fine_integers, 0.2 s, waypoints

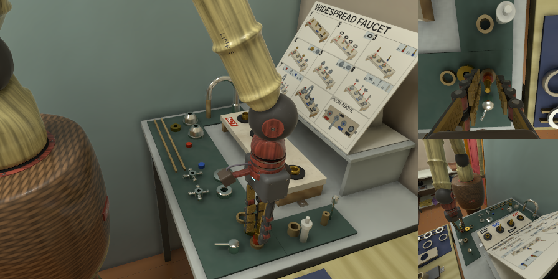R 548 -124 48, 0 1 -100, 23 -97 -1, 27. Camera 398 -597 599, 8 83 -55, 100 -10 -1
54831,-12445,4839,-31140,-3707,68,2734

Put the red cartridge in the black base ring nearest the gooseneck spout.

54854,-12453,4385,-31140,-3712,75,836
